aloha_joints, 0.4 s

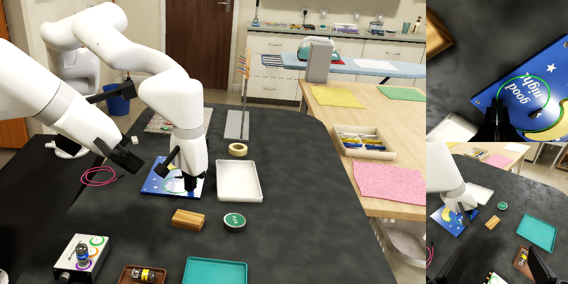R joints 22 -64 -21 161 -7 38 -17, 400 -298 1082, 64 30 -71, 42 -91 0, 89. L joints -114 -37 150 84 15 63 -100, 518 -88 886, 5 6 -100, -71 70 0, 1. Camera 526 -903 1412, 5 89 -44, 100 -3 5
[-1.987, -0.645, 2.618, 1.466, 0.254, 1.107, -1.745, 0.01, 0.376, -1.124, -0.374, 2.808, -0.130, 0.668, -0.293, 1.00]

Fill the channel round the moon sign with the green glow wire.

[-1.995, -0.653, 2.616, 1.455, 0.268, 1.112, -1.726, 0.00, 0.376, -1.124, -0.374, 2.809, -0.130, 0.667, -0.293, 1.00]
